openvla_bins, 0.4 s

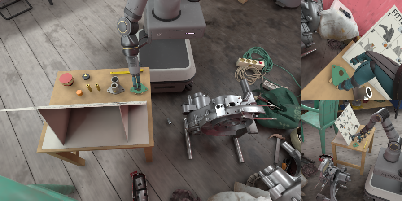R -57 -91 749, 6 49 87, 4 87 -49, 66, tips 13 2 105, 19 79 107, 5 81 105. Base. Camera 1099, -1 -48 -88

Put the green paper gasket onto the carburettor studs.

128 136 142 128 127 128 232 128 120 128 129 130 128 128 132 128 128 128 128
